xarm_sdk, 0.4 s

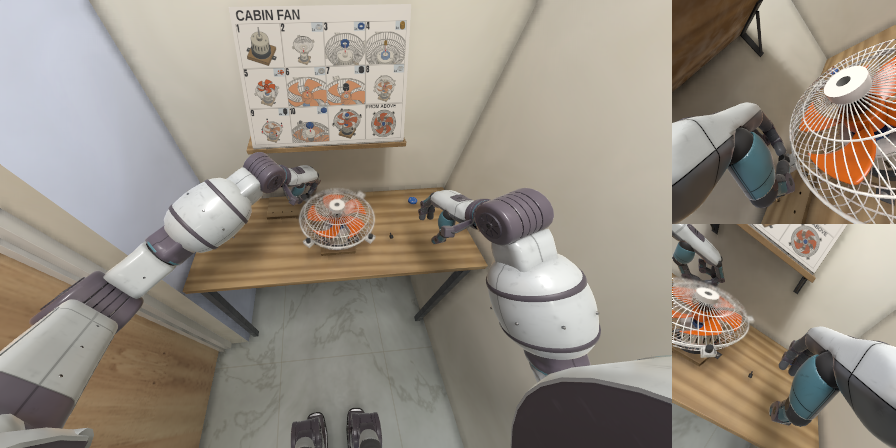R 510 -314 228, 12 -1 -99, 99 1 12, 58, tips 22 19 153, 34 97 155, 9 97 155. L 748 44 156, 24 1 -97, -70 70 -16, 3, tips 25 -39 133, 28 -68 135, 9 -56 79. Base. Head -5 51. Camera 140 -7 732, 62 -6 -78, -9 -100 0
right.set_servo_cartesian([509.5, -314.3, 228.4, 172.9, 0.6, 90.7])
right.set_gripper_position(414)
right.move_thumb(21.5, 18.9, 153.0)
right.move_index(33.6, 97.4, 154.7)
right.move_middle(8.8, 97.1, 154.7)
left.set_servo_cartesian([748.3, 44.1, 155.6, -170.6, 10.0, -133.5])
left.set_gripper_position(19)
left.move_thumb(24.6, -39.2, 132.6)
left.move_index(27.7, -68.3, 134.7)
left.move_middle(8.8, -56.2, 78.8)
base.move(0.0, 0.0, 0.0)
head.move(-5.2, 51.2)

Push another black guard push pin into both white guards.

right.set_servo_cartesian([510.2, -314.4, 228.6, 172.9, 0.6, 90.7])
right.move_thumb(21.3, 18.6, 153.0)
right.move_index(33.6, 97.5, 154.7)
right.move_middle(8.7, 97.9, 154.4)
left.set_servo_cartesian([748.6, 44.7, 163.0, -170.7, 10.0, -133.5])
left.set_gripper_position(37)
left.move_thumb(25.1, -36.9, 133.0)
left.move_index(27.6, -70.2, 135.0)
left.move_middle(8.8, -56.3, 78.8)
base.move(0.1, 0.0, 0.0)
head.move(-5.1, 51.2)
